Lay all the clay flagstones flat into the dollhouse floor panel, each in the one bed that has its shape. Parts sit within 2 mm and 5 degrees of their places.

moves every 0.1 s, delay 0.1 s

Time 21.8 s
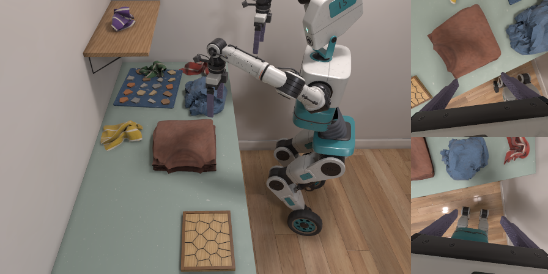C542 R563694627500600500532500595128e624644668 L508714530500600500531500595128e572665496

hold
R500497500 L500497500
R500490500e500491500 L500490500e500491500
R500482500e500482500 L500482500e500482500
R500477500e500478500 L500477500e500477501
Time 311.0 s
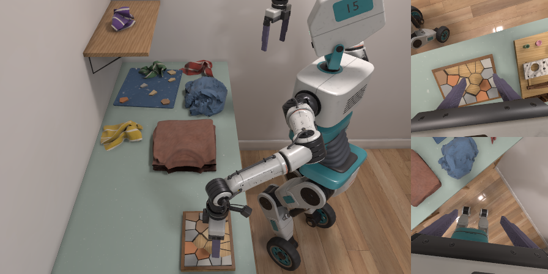C542 R575679601500600500571500571128e648628613 L507751395500600499487499401080e573672423

L506473551501530500500
L506475552501531500500
L506477553502531499500
L506479552502529499500
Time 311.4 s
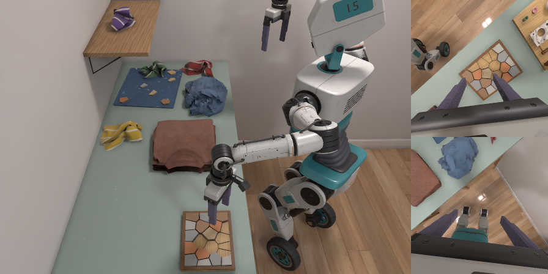C542 R575679601500600500571500571128e648628613 L509739417500600499444499417080e583664426

L506480549501526499500e506509496
L505482543501520499500e501522491
L504485536502514500500e497517493
L503489528502508500500e496506498
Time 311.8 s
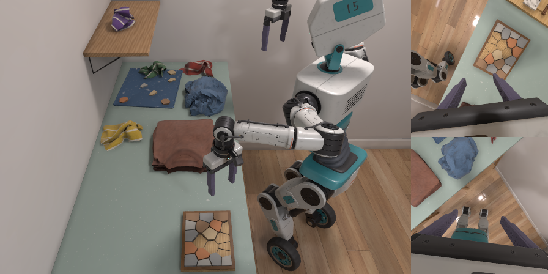C542 R576679601500600500571500570128e648628613 L511731436500600499419500441080e585666425

L502492520501504499500
L501496513
hold
L500500501
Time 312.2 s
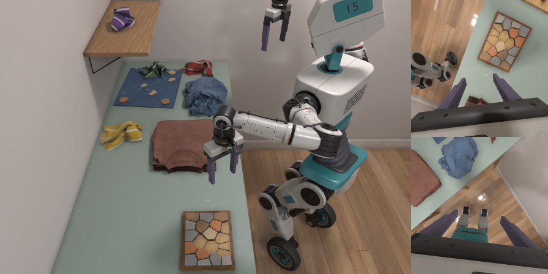C542 R575679601500600500571500571128e648628612 L512728444501600500416501446080e584667424

hold
hold
B502500497
B506500490
B511500481
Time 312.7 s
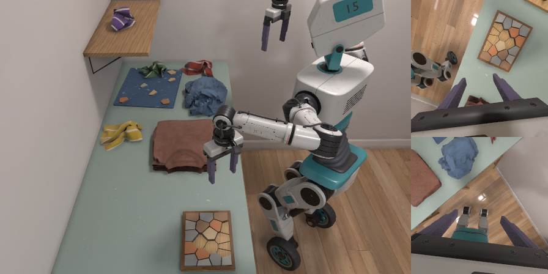C542 R576679601500600500571500570128e648628613 L512728444501600501416501446080e583667425

L499500502 B516500470
R500500501 B522499460
B527499451
B531498444
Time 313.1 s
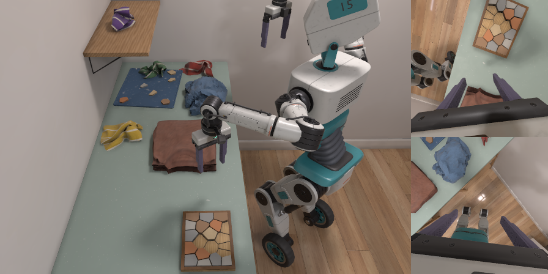C542 R577679610500600500577500564128e650628616 L500728460501600501412501453080e570667434

R500501501 L499500501 B534498437
B538497431
R501500501 B540497426
B542497423
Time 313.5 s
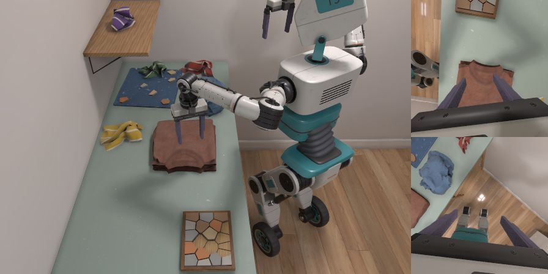C542 R584679632500600500588500548128e657628623 L480728499501600500404501471080e543667460

B543497421
B543497421
B542497422
B541497425
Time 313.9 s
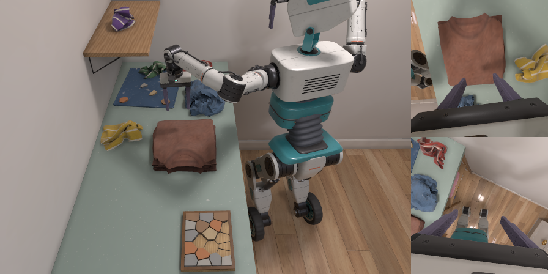C542 R598679656500600500597500526128e667628630 L465728552501600500400501494080e518667499

B539497428
R500500500 B536498433
B533498439
B529499447
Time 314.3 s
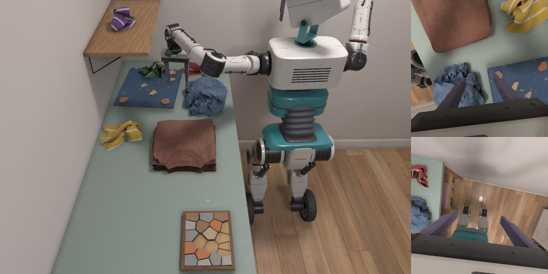C542 R616679675500600500600500504128e678628634 L464728602501600499401501516080e503667539

B524499455
L500500499 B519499464
B514499474
R499500499 B509500485
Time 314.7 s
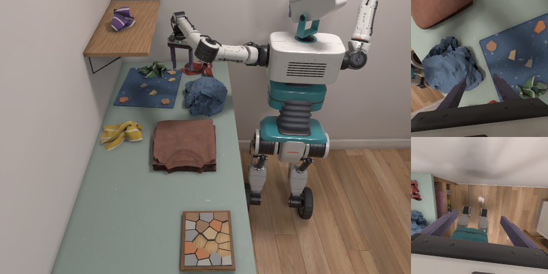C542 R630679684500600500600500490128e685628636 L468728634501600499405501530080e498667566

L499500498
hold
hold
hold
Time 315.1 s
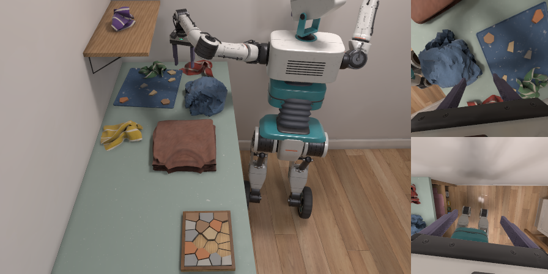C542 R632679686500600500599500488128e686628636 L469728639501600499405501533080e498667571

R500500501
hold
hold
L499500501
L492502503
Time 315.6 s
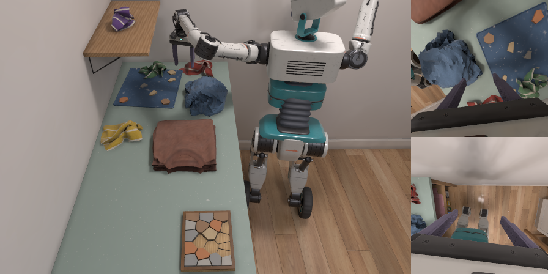C542 R632679686500600500599500488128e686628636 L470728639501600500405501533080e498667571

L483503506
L473505511
L468508518
L475513531500500501500
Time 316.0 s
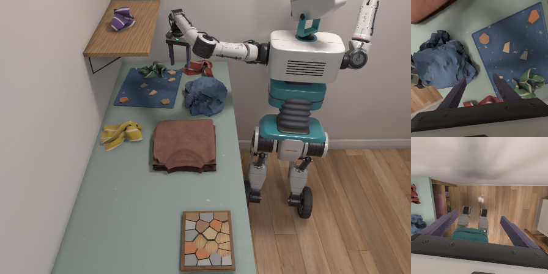C542 R632679686500600500599500488128e686628636 L463729642501600500405501533080e495668575

L486518543
L493522549500501501500
L494526550
L492529548
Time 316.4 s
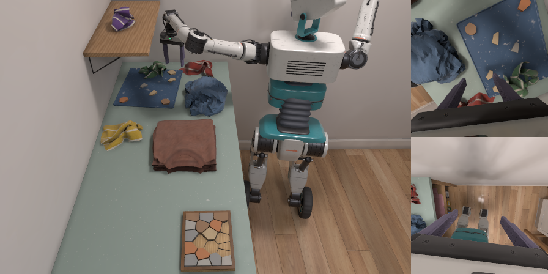C542 R632679686500600500599500488128e686628636 L455736659501600499406501533080e486671591

L489531546
L488531542501500502500
L488530537
L489527529
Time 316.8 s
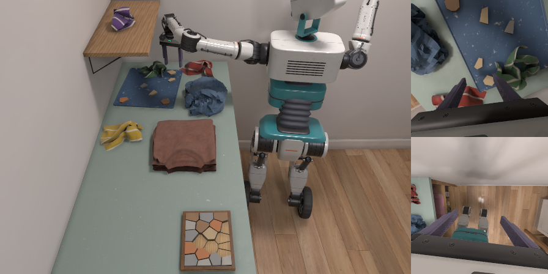C542 R632679686500600500599500488128e686628636 L450750678501600499406501533080e479680610

L491524522
L494519514
L497514507
L498508503
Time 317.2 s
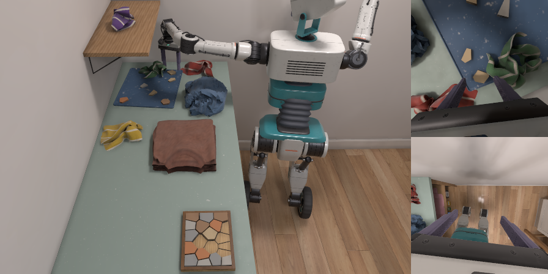C542 R632679686500600500599500488128e686628636 L447760688500600499406500533080e478688620

hold
L500500500
hold
hold
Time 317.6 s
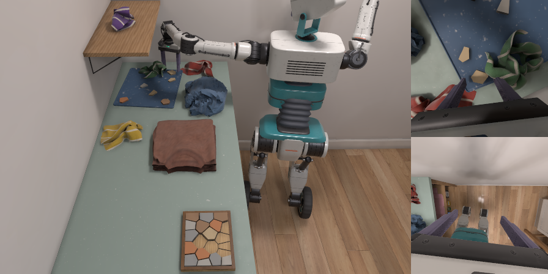C542 R632679686500600500599500488128e686628636 L446762689500600500406500533080e478689621

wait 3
L500500499
hold
L500500500
hold
L500503500
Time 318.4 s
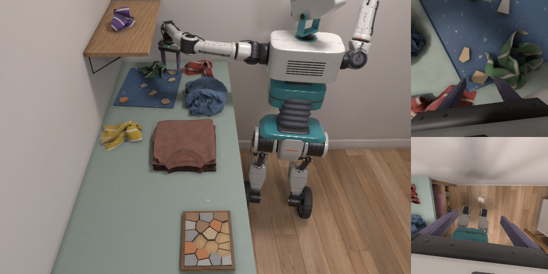C542 R632679686500600500599500488128e686628636 L446762689500600500406500533080e478688621

L499508500500500499500
L499511500
L500511500
L500507500500500500460
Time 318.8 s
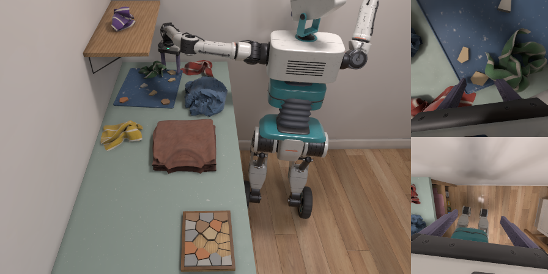C542 R632679686500600500599500488128e686628636 L446766689501600500406501533080e478689621

L500503500500500500460
L500501500500500500460
L500500500
L500499500500500500460
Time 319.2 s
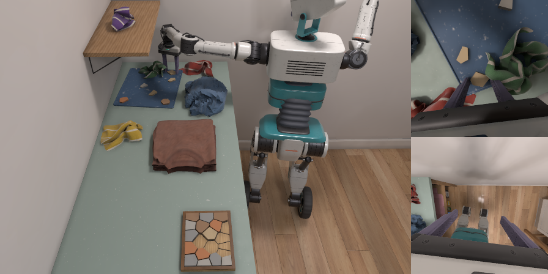C542 R632679686500600500599500488128e686628636 L446767689501600500406501534056e478689622

L500499500500500500490
L500500500500500501490
L500500500500500501490
L500500500500500500500
hold
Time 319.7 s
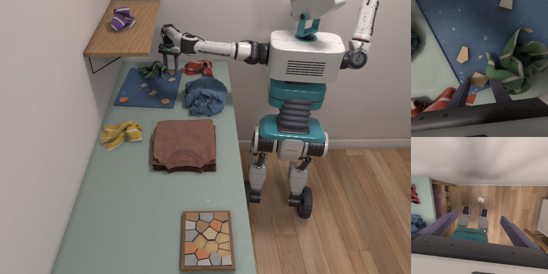C542 R632679686500600500599500488128e686628636 L446767689500600500406500533055e478689621

hold
hold
hold
L500493495
L500486488500502500500
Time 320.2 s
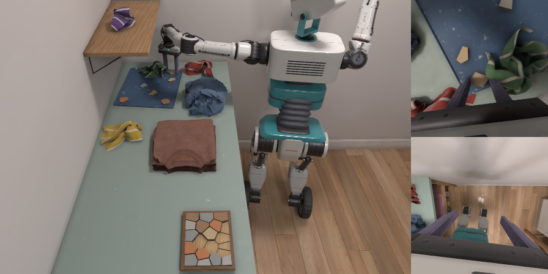C542 R632679686500600500599500488128e686628636 L446767689500600500406500534055e478689622

L500483474500507500500
L501485461500514500500e504476465
L504484452500524499500
L507483449500531499500
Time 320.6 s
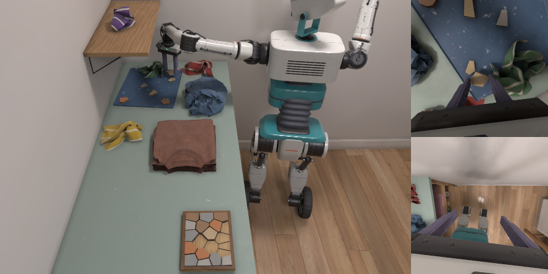C542 R632679686500600500599500488128e686628636 L446760675499600500412499548055e479681611

L509481453499535499500
L511480460499537499500
L512480468499538499500
L512480475499538500500
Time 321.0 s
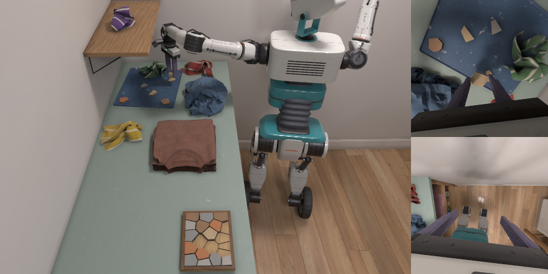C542 R632679686500600500599500488128e686628636 L451752656500600500449499586055e485672592

L512479481500537500500
L513479486500537499500
L514479490499538499500
L514480494499538500500
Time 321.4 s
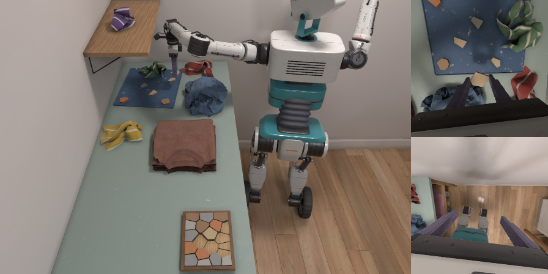C542 R632679686500600500599500488128e686628636 L456743649500600501504499600055e490670582

L514481498500537500500
L513481501500537500500
L512483503499536500500
L512486505499533500500
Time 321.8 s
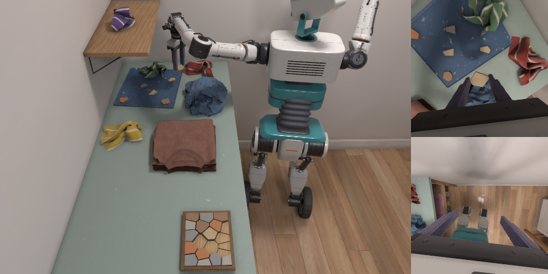C542 R632679686500600500599500488128e686628636 L462734648499600501557500582055e491671578

L510490507500528499500e496507502
L508493507500523499500e495508504
L507496507500517500500
L506498507500511500500
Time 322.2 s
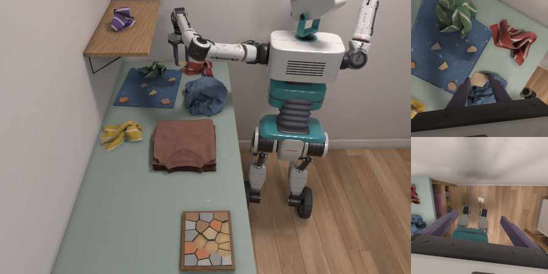C542 R632679686500600500599500487128e686628636 L466730651500600500585500553055e490673580

L503500505500505500500
hold
L500500500
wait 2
B496500505
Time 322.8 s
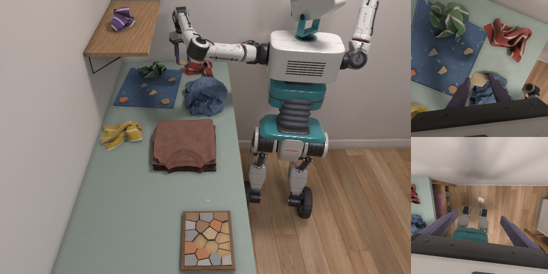C542 R632679686500600500599500488128e686629636 L468730652500600500588500547055e489674581

B490500514
B484500525
L499500498 B478499534
B471499543
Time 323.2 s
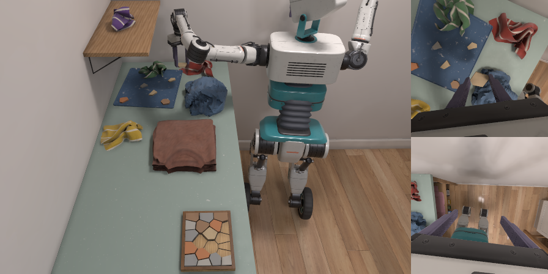C542 R628679683500600500600500492128e684629635 L465730643500600500586500551055e489673572

L500500498 B465498552
R499499499 B461498559
B457497565
B453497570
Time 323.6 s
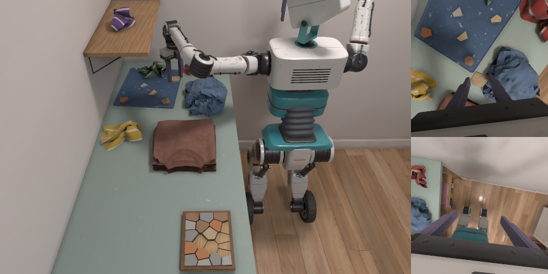C542 R613679669500600500600500507128e676629631 L459730604500600500577500564055e494674539

R500500499 L500499499 B450497575
B449497578
B448496579
B448496579
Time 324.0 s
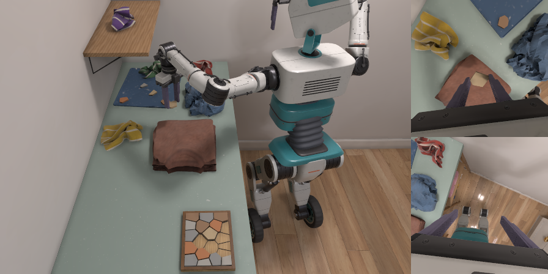C542 R596679646500600500596500529128e666629623 L460730548500600500561500579055e509674492

B448496579
B450496576
B452496572
B456497567
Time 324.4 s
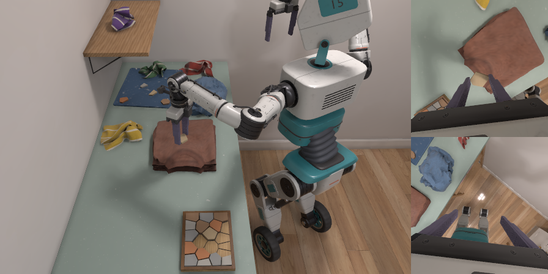C542 R585679618500600500586500551128e658629612 L476730490500600500540500591055e537674447

B460498562
B464498555
L500500501 B469499546
B475499537
